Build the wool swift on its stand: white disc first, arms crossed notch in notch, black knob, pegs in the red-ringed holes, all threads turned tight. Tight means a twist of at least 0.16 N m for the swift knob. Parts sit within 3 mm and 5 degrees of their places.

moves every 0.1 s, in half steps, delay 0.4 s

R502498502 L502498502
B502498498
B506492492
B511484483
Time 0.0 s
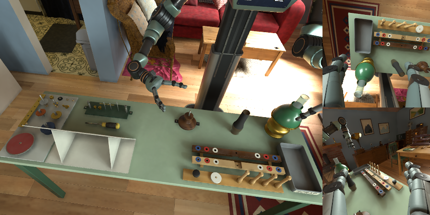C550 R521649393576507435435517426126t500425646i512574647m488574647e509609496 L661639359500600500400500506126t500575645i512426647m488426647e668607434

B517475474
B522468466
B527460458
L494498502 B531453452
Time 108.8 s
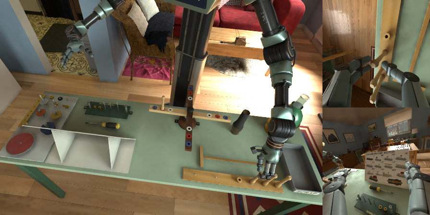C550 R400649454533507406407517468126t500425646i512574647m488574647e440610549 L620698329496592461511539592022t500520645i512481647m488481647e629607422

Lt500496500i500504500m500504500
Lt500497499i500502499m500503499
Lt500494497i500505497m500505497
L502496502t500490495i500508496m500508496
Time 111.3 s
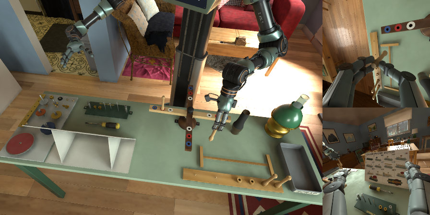C550 R400649454533507406407517468126t500425646i512574647m488574647e440610548 L565662366489592463527539588009t500514645i512488646m488488646e633612440

L477552519500504500500
L500540504
L506524500
hold
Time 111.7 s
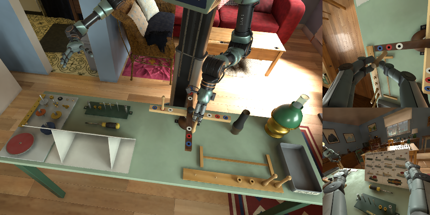C550 R400650454533507406407517468126t500425646i512574647m488574647e440610549 L547666378486592464533539586009t500514645i512488646m488488646e605627459

hold
L500498502
hold
hold
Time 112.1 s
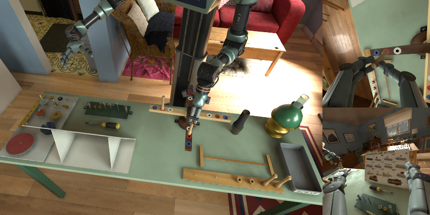C550 R400649454533507406407517468126t500425646i512574647m488574647e440610549 L546674379486592464534539586009t500514645i512488646m488488646e600628465

hold
hold
hold
hold
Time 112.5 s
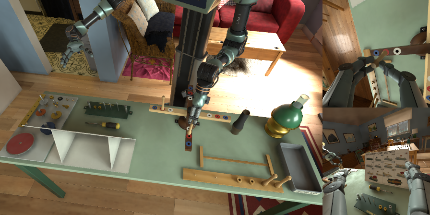C550 R400650454533507406407517468126t500425646i512574647m488574647e440610548 L546674379486592464534539586009t500514645i512488646m488488646e600628465

hold
L504500498
L506502494
L506506496
L504508498
L504510500
L502508502
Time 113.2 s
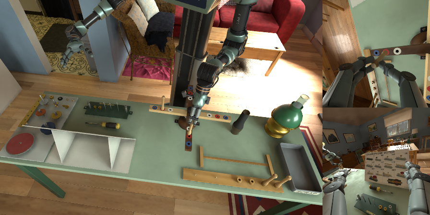C550 R400649454533507406407517468126t500425646i512574647m488574647e440610548 L546674379486592464534539586009t500514645i512488646m488488646e600628465

L502506502
L502506502
L504508500
L504510500
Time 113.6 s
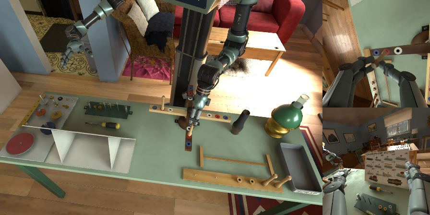C550 R400649454533507406407517468126t500425646i512574647m488574647e440610548 L546676378486592464534539586009t500514645i512488646m488488646e601628464

L504510500
L504510500
L504508500
L504508502
